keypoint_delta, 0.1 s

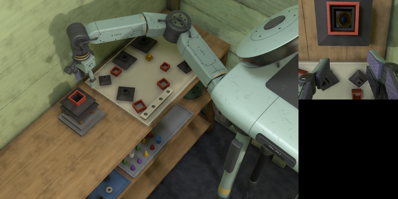R -256 1319 1047, -1 100 1, -77 -1 63, 57. Base. Camera 2247, -1 81 58, 100 1 0

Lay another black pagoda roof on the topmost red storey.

R529507548499499502506501495 B500500500
